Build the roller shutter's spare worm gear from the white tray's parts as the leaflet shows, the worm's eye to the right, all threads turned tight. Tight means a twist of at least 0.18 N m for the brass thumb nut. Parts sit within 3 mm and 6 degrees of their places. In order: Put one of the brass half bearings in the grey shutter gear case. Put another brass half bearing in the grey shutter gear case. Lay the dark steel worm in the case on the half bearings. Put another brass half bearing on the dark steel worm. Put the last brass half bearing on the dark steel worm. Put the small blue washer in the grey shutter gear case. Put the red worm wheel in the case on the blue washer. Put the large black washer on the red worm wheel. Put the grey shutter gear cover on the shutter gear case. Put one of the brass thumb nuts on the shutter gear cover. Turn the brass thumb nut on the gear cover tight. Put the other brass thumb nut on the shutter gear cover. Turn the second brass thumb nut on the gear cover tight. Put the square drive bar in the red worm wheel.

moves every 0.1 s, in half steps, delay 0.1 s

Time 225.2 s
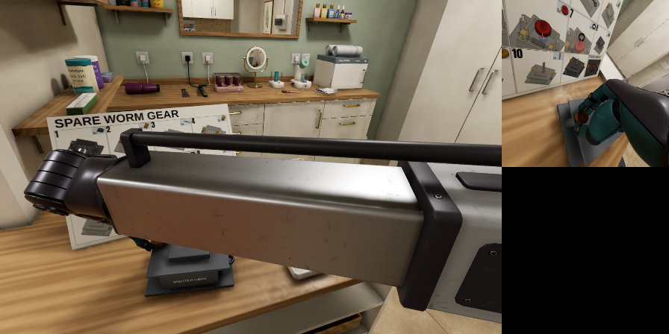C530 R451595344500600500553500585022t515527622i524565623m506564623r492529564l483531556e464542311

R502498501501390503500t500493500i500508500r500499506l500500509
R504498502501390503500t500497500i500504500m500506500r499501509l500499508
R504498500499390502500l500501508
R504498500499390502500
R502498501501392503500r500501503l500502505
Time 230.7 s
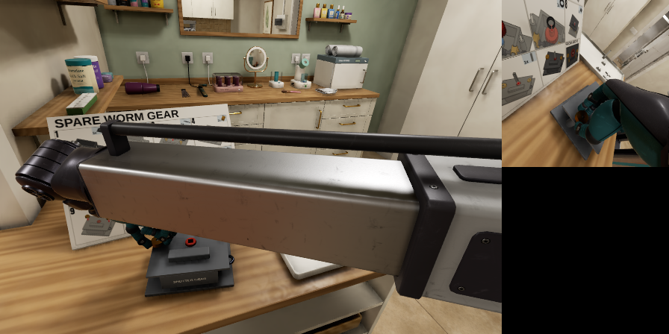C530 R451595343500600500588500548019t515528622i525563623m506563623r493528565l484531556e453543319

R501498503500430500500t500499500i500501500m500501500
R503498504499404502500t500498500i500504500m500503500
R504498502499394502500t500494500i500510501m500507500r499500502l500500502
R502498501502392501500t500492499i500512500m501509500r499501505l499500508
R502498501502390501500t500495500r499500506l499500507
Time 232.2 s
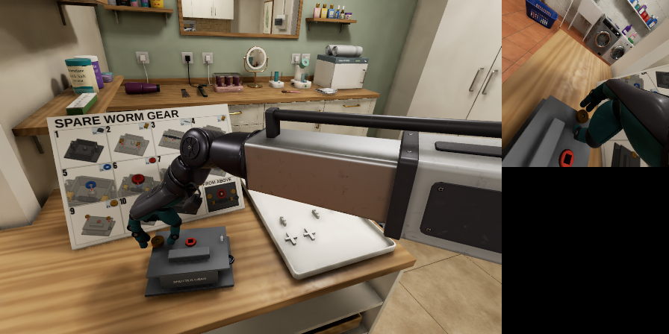C530 R451595343501600502401501484037t515522622i523574623m506573623r492531578l482533570e500542335

R501498503495390502500i500498500
R501498503496390500500t500501500i500497500
R501500503496390498500t500506499i500495499m500497499r500500498l501500499
R502500501498390499500t500501500i500497500m500499500r499500500l500500501
R502498501498390499500t500503500i500495500m500496500
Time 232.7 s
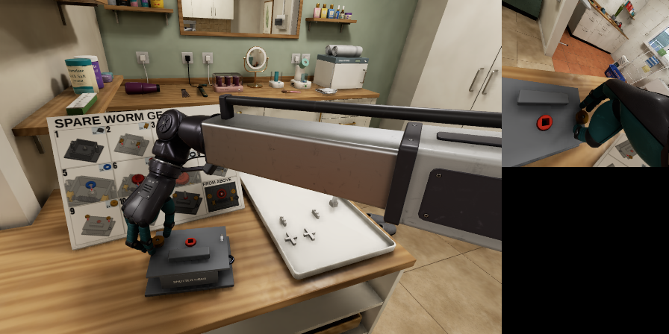C530 R451595343499600501463501407031t515524621i523570623m506572622r492531578l482532570e482542355

R503496504497418496500t500503501m500497501l500500501
R501496503497464496500i500494500m500496501
Rt500504500i500494499m500496500
Rt499500500i500494499m500494500r501500500
Rm500494499
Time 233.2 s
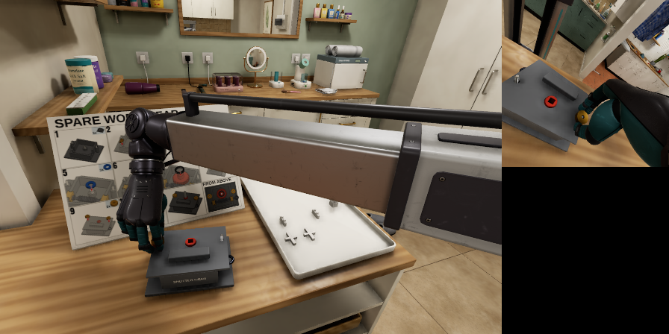C530 R451595343500600500508500400023t515527622i524563623m506567623r491531578l481532570e467542357

R501500503500502500500i500502501m500495500
R503500504500508500500m500495500
R503498504500518500500t500502499i500501500m500499500
R501498503500544500500t501507499i500498500m500498499r500500498
R501500503500576500500t501511497i499495499m500496497r500499496l501499497
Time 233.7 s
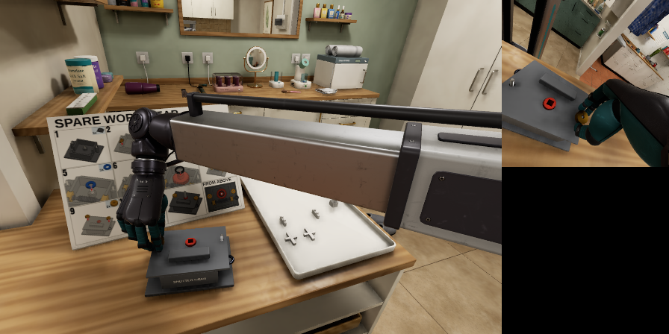C530 R451595343500600500497500400022t515527622i524564623m507563624r492531579l482532570e468543358

R504500502500596500500t501514496i499493499m499493497l502499496
R504498502499602502500t502512496r500499496
R504498502501602503500t503512496i499493498m499492497r500499496l502500496
R504498502501602503500r500499496l501499496
R504498502502604501500m500493498r500499496l501499496
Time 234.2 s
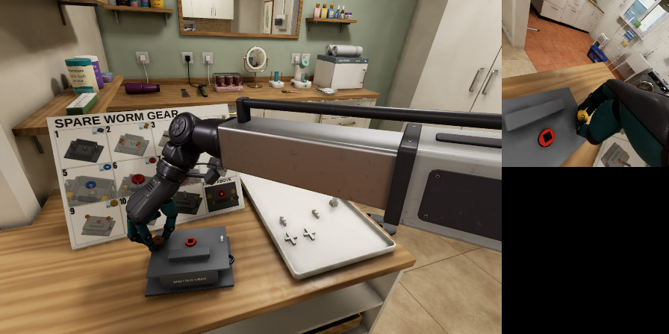C530 R451595343501600500421500439017t514530621i524563623m506562623r492530574l483531565e489542351

R504498502502604501500r500499496l501499496
R504498502501602503500r500499496l501500496
R503498499501602503500t502511497i498492498r500499496
R503496499502602501500r500499496l500500498
R503496499502602501500r500499496l500500498
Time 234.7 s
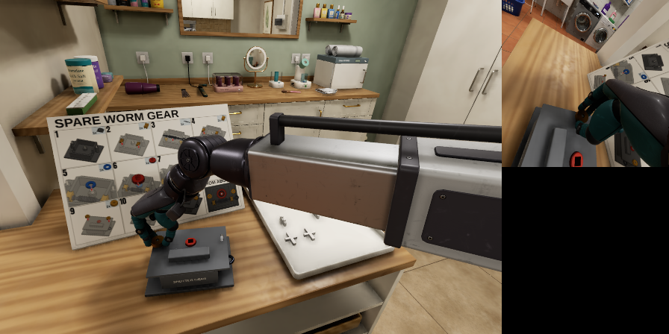C530 R451595344500600499405501531017t515530621i524563623m506562623r492529568l484530559e501542330

R502498501503602499500
R502498501503602499500
R502496501503602499500
R502498501503604499500r499501498l500501500
R502498501503604499500
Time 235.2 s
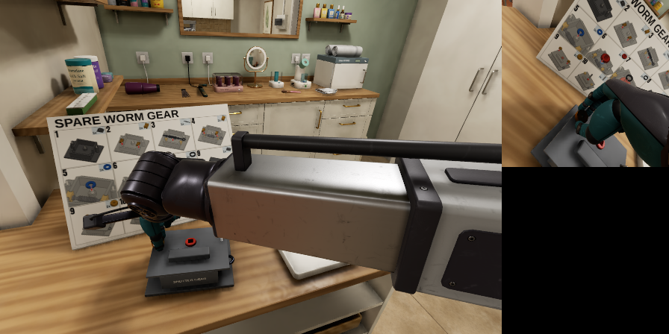C530 R451595344499600499470501595017t515530622i524563623m506562623r492528566l483530557e490542312

R502498501501604498500
R502498501501602498500
R502498501501602498500
R502498501499604497500
R501498503499604497500
